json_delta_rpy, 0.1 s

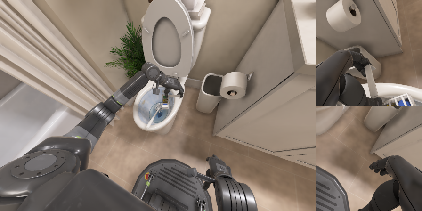R 257 -99 539, -32 0 -95, 95 0 -32, 96, tips 15 -12 123, 21 106 124, 4 106 125, -13 107 122, -28 104 102. L 566 173 580, -3 1 -100, -46 89 2, 59, tips 15 -9 124, 24 -89 125, 6 -76 124, -10 -43 56, -22 -42 51. Base. Head 26 43. Camera 233 37 1117, 39 32 -87, 41 -90 -15

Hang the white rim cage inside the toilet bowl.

{"left": {"position": {"x": -0.1, "y": 0.0, "z": -13.1}, "rotation": {"roll": 0.1, "pitch": 0.1, "yaw": -3.9}, "grip": 0.46}}
